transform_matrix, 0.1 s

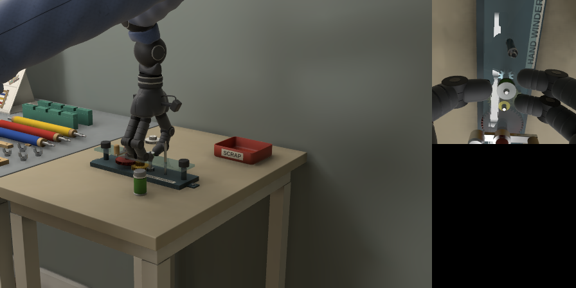R 697 -136 48, 0 1 -100, -99 -15 0, 24, tips 0 -24 158, 15 23 160, -15 23 160. Base. Camera -244 -1187 506, 72 64 -29, 67 -74 2
matrix: 0.154 -0.988 -0.005 0.697 -0.988 -0.154 0.005 -0.136 -0.006 0.004 -1.000 0.048; gripper: 0.024; thumb: 0.000 -0.024 0.158; index: 0.015 0.023 0.160; middle: -0.015 0.023 0.160
base: 0.000 0.000 0.000

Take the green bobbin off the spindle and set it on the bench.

matrix: 0.160 -0.987 -0.006 0.697 -0.987 -0.160 0.006 -0.137 -0.007 0.005 -1.000 0.049; gripper: 0.026; thumb: 0.000 -0.025 0.160; index: 0.015 0.024 0.161; middle: -0.015 0.023 0.161
